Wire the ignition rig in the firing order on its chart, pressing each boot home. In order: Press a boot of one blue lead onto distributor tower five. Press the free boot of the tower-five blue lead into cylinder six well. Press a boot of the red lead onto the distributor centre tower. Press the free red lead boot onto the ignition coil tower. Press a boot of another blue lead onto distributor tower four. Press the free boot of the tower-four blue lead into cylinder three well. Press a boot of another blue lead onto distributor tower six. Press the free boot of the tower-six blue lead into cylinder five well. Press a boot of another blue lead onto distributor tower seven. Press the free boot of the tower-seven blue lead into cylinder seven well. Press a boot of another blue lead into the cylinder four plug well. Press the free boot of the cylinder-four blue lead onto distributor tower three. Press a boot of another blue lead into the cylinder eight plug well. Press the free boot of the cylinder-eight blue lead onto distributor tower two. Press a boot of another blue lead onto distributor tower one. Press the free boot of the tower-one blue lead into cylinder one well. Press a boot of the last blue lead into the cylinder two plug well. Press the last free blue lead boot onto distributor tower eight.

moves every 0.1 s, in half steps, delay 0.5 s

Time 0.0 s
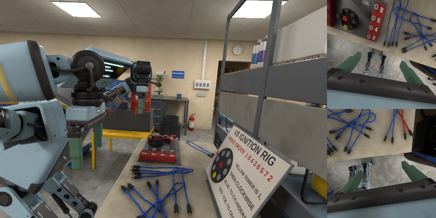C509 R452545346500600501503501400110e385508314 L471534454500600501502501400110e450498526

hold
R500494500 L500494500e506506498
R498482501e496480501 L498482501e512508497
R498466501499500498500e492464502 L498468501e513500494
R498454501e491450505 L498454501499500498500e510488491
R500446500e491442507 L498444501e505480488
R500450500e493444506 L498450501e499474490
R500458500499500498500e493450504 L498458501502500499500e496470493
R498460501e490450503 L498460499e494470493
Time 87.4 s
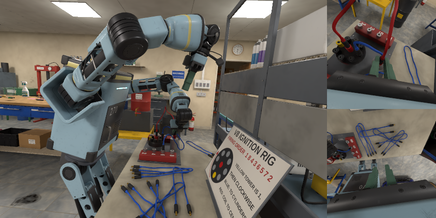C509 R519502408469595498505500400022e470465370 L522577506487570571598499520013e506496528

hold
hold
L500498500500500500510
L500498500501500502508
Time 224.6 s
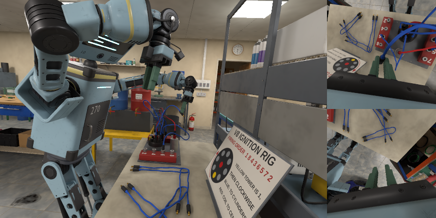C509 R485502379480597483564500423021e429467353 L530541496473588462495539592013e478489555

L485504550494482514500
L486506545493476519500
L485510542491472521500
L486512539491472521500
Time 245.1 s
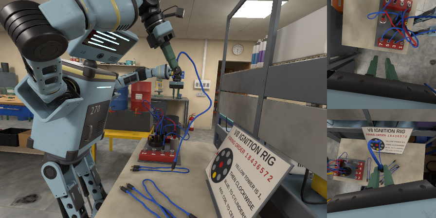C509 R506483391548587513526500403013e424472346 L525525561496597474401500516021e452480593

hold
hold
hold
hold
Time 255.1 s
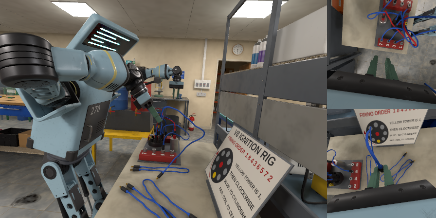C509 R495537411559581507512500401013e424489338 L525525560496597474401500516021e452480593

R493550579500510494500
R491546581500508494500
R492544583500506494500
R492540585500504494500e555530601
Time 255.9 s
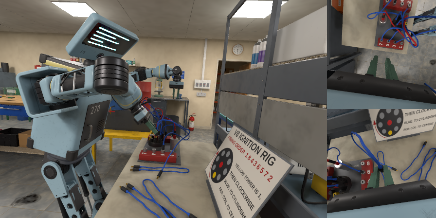C509 R491559446567574498498500400013e459493370 L525525561496597474401500516021e452480593

R495550555501504496500e509542570
R497554534e502540545
R497556518e501538525
R498548507e499530513
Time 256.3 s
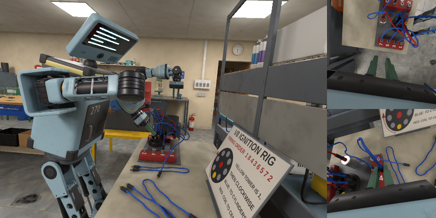C509 R490568464570571495493500400013e469500394 L525525561496597474401500516021e452480593

R500528500
R500508500
hold
hold
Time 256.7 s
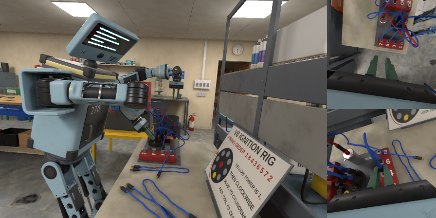C509 R488579475572570494490501400013e471510410 L525525561496597474401500516021e452480593

hold
hold
hold
R504508499
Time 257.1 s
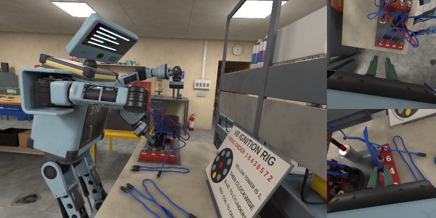C509 R488584476571570494491501400013e471514412 L525525561496597474401500516021e452480593

R506518498
R504522499
R502518499
R500518500
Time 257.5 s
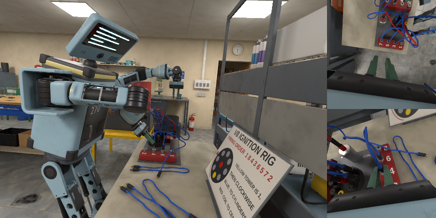C509 R488584476571570494491501400013e471514412 L525525561496597474401500516021e452480593

R500526500
R500534500
R504538499
R504522499
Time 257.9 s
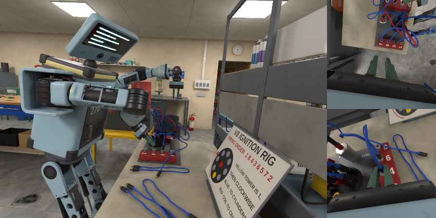C509 R489587476572570494491501400013e471516412 L525525561496597474401500516021e452480593

R504516499
R504508499e502496499
R504500499e501490498
R504498499
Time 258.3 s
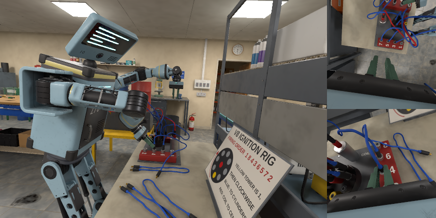C509 R489591476572569494491501400013e471519413 L524525561496597474401500516021e452480593

hold
hold
hold
hold
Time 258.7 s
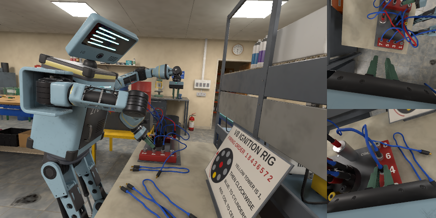C509 R489591476572569494491501400013e471518413 L525525561496597474401500516021e452480593

hold
hold
R502498499499500498510
R502498499499500498508
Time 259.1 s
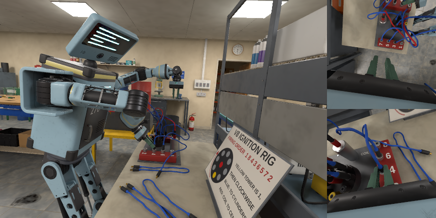C509 R489591476571570494491501400013e471518413 L524525561496597474401500516021e452480593

hold
R500500500
R496498499
R482482501
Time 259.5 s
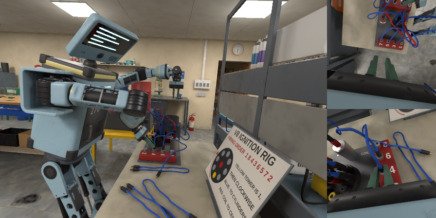C509 R489591476571570494491501400015e471518412 L524525561496597474401500516021e452480593

R466464503
R456450500
R458442491501498504500e502466491
R466434476501492512500e501448460
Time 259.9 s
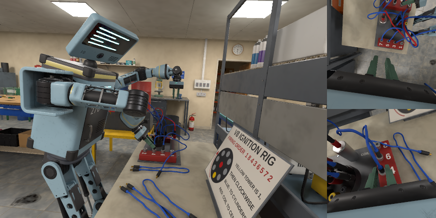C509 R489590476572570494491501400021e471518413 L525525561496597474401500516021e452480593

R473430464500484521500e497442428
R481436462499480525500e489446414
R484446465499478527500e482452414
R486456464498478530500
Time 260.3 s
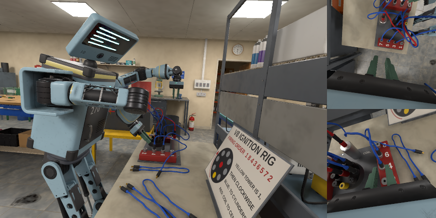C509 R481581475571570495491501400021e471515413 L525525561496597474401500516021e452480593

R484464459496478530500
R487472452493480529500
R486484444491480527500
R487500437489480526500
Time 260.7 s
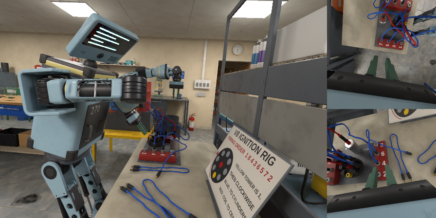C509 R476567468560580502504500400021e470504399 L525525560496597474401500516021e452480593

R490512432487478527500
R491524430484478525500e468504445
R493530431484476523500e473506456
R496532433483474521500e475510461
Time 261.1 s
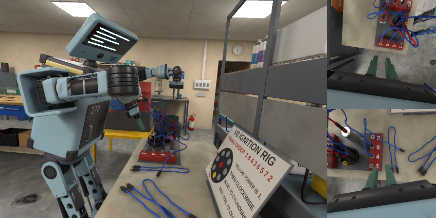C509 R473560458540591507520499402021e465497381 L525525561496597474401500516021e452480593

R499534436483474521500
R507532444484474519500
R514538455488476518500
R524534468490476515500
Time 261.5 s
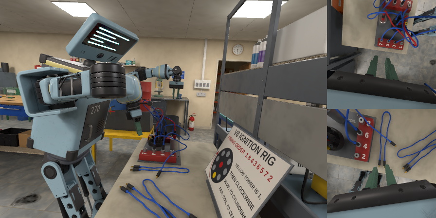C509 R470563443522598502537494407021e458497367 L525525561496597474401500516021e452480593

R532530481489476513500
R538530494490474515500
R543530505490470517500
R546528510490470517500
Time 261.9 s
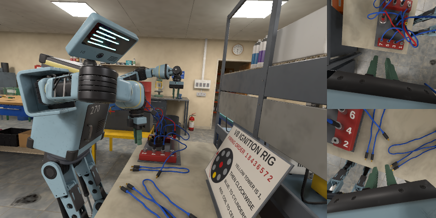C509 R471570430507600494556491418021e453500360 L524525561496597474401500516021e452480593

R547526514490470515500
R553528519488470516500
R560536521490472515500e537518575
R553548519492480510500
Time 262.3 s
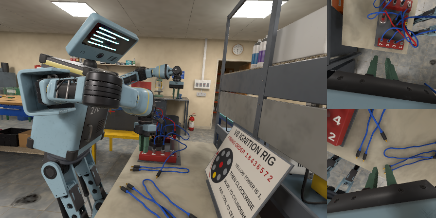C509 R480578427495599485574494433021e457505365 L525525561496597474401500516021e452480593

R542558515
R525558508
R509552502499498498500
R502532499
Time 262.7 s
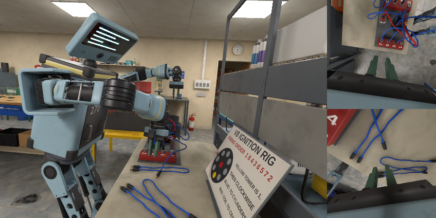C509 R492585431487596475588499452021e465508379 L525525561496597474401500516021e452480593

hold
hold
hold
R499508496495500504500
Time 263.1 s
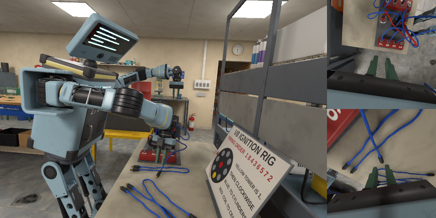C509 R498596433487595473590500456021e467515386 L525525561496597474401500516021e452480593

R496514495488500508500
R497516497486498508500
R499516496483498507500
R497518497485500506500
R498518499489498505500
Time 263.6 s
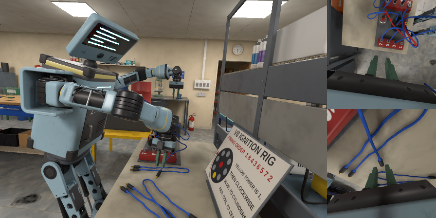C509 R498599433487595473590500456021e468517387 L525525561496597474401500516021e452480593

R500520500493498504500
R502522501
R502514501
hold
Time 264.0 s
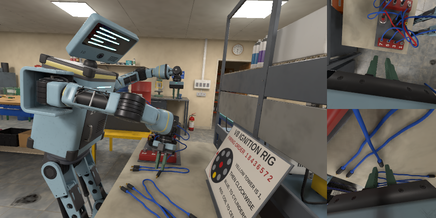C509 R498602432483591463590500457021e469520393 L525525561496597474401500516021e452480593

hold
R498500501500500500479
hold
hold
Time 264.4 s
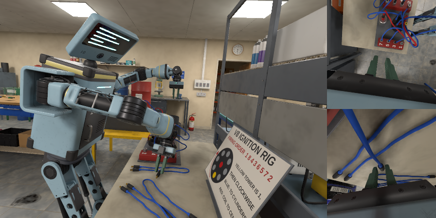C509 R497607432480588457591500458021e469524398 L525525561496597474401500516021e452480593

hold
hold
hold
hold
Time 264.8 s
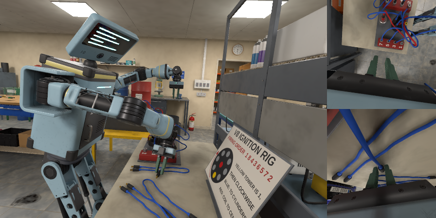C509 R497607432480588457591500458015e469524398 L525525561496597474401500516021e452480593

R502472501507504496500e501474481
R502444506514506492500e500454463
R500428508518508491500
R499426511520510490500
R500418516520510490500
R498416521518510491500
R496420524520510488500e485454463
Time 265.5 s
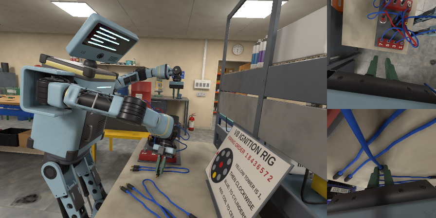C509 R498605432481589459590500457014e469522397 L525525561496597474401500516021e452480593

R494426524523512485500
R494428524526512482500
R494432524526512482500
R496430524524514483500
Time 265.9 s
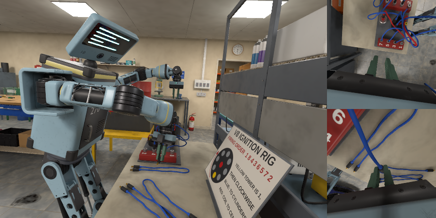C509 R498588435486596474587500451014e468511386 L525525560496597474401500516021e452480593

R497430526524514481500
R496432530524512481500e479472470
R493434535524512481500e484472481
R490438553519512484500e497472503
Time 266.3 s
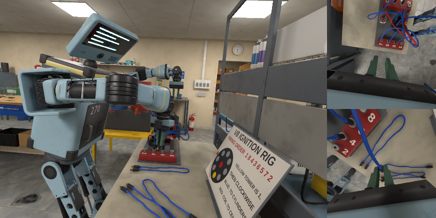C509 R496571440495600492582499443014e464503377 L525525561496597474401500516021e452480593

R490446569515510486500e509474526
R490462575514514484500e514480536
R487478574516518483500e514484536
R489488572517520481500
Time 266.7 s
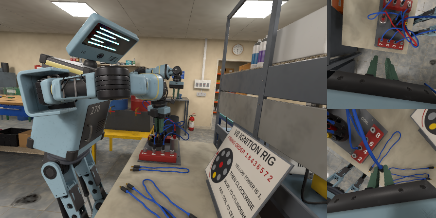C509 R495556446509599510576500435014e459497369 L525525561496597474401500516021e452480593

R489494572517522479500
R489496572515522479500
R489498574515522479500
R490506575513522480500
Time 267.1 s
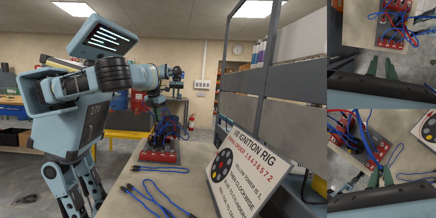C509 R493544460523595521569499428014e460492373 L525525561496597474401500516021e452480593

R488516578511520480500
R487528580508516485500e518508595
R487540582507512488500e513516598
R490550577505512488500
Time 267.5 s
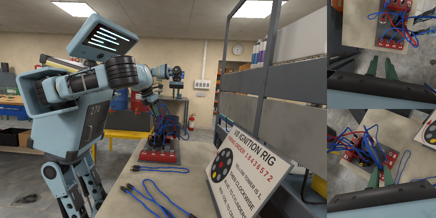C509 R490542476540587527556499417014e464489384 L525525560496597474401500516021e452480593

R491558571505512488500
R497564563505512488500
R505564555506512490500
R509556541e494536554
